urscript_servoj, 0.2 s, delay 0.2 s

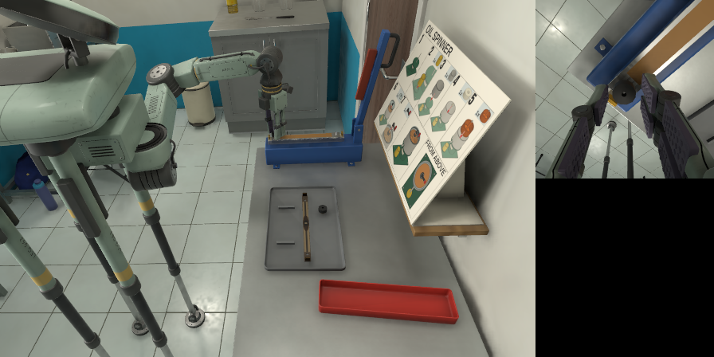R joints -97 103 75 110 -108 -100 124, 567 280 122, 0 0 -100, 64 -77 0, 36. Torso joints 609. Base. Camera 554 -779 778, -2 77 -63, 100 -4 -8
servoj([-1.6847, 1.8015, 1.3052, 1.9215, -1.8831, -1.7374, 2.1565])
rq_move(178)
set_torso([0.609])
set_base([0.000, 0.000, 0.0000])

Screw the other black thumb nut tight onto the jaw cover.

servoj([-1.6895, 1.8281, 1.2824, 1.9089, -1.9125, -1.7419, 2.1546])
set_base([0.000, 0.000, -0.0001])
